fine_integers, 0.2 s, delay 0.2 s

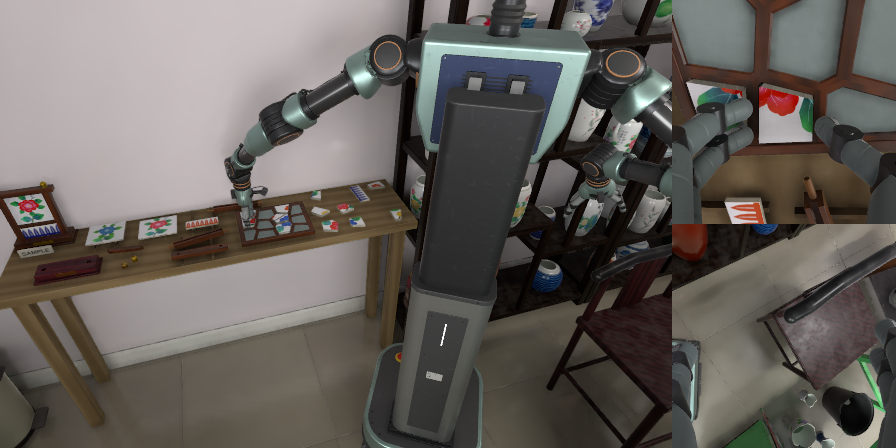R 274 -381 208, 40 -28 -87, 9 -94 34, 126, tips 0 -75 146, 12 74 147, -12 74 147. L 139 728 41, 8 4 -100, -91 -41 -9, 46, tips 0 32 145, 12 -31 147, -12 -31 147. Base. Camera -965 67 946, 77 23 -60, 28 -96 0
27370,-38081,20783,27514,2206,5524,12610,0,-7488,14559,1152,7362,14675,-1151,7362,14675,13885,72831,4081,-25757,16627,-758,4580,0,3195,14537,1152,-3094,14662,-1152,-3097,14669,0,0,0

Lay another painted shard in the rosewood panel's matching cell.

27363,-38082,20785,27521,2203,5530,12610,0,-7487,14560,1152,7360,14675,-1152,7360,14675,15433,70709,6527,-25907,16460,-759,5370,0,3590,14537,1152,-3491,14663,-1152,-3497,14669,-4,11,0
